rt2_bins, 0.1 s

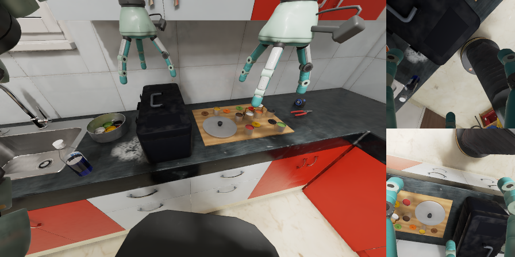R 431 -139 434, 0 0 -100, 0 100 0, 142, tips 0 -82 147, 71 41 147, -71 41 147. L 521 192 435, 0 0 -100, 0 -100 0, 142, tips 0 82 147, 71 -41 147, -71 -41 147. Base. Head 5 40. Camera 111 8 559, 76 7 -64, 10 -100 0

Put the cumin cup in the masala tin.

0 128 128 128 128 128 128 0 128 128 128 128 128 128 128 128 128 128 128 128 128 128 128 0 128 128 128 128 128 128 128 128 128 128 126 130 128 128
